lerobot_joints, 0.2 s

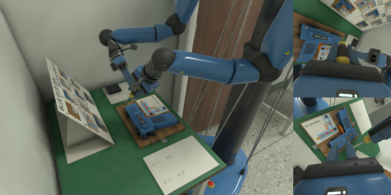R joints 9 15 76 35 -111 7, 467 -156 951, -25 59 -77, 24 81 54, 26. L joints -23 2 99 21 -73 -136, 485 -43 980, 29 -50 -82, 28 -77 57, 30. Torso joints 832. Base. Camera 661 542 1432, -28 -73 -62, -93 37 -1
{"right_j1.pos": 9.3, "right_j2.pos": 15.2, "right_j3.pos": 75.6, "right_j4.pos": 35.4, "right_j5.pos": -110.7, "right_j6.pos": 7.3, "right_grip.pos": 28, "left_j1.pos": -23.4, "left_j2.pos": 2.4, "left_j3.pos": 99.3, "left_j4.pos": 20.9, "left_j5.pos": -73.3, "left_j6.pos": -135.6, "left_grip.pos": 32, "t1.pos": 832.0, "forward.pos": 0.0, "left.pos": 0.0, "turn_left.pos": 0.0}

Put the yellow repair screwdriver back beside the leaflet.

{"right_j1.pos": 7.8, "right_j2.pos": 19.9, "right_j3.pos": 67.9, "right_j4.pos": 37.7, "right_j5.pos": -110.5, "right_j6.pos": 23.0, "right_grip.pos": 28, "left_j1.pos": -23.4, "left_j2.pos": 2.4, "left_j3.pos": 99.3, "left_j4.pos": 21.0, "left_j5.pos": -73.3, "left_j6.pos": -135.7, "left_grip.pos": 0, "t1.pos": 832.0, "forward.pos": 0.0, "left.pos": 0.0, "turn_left.pos": 0.0}
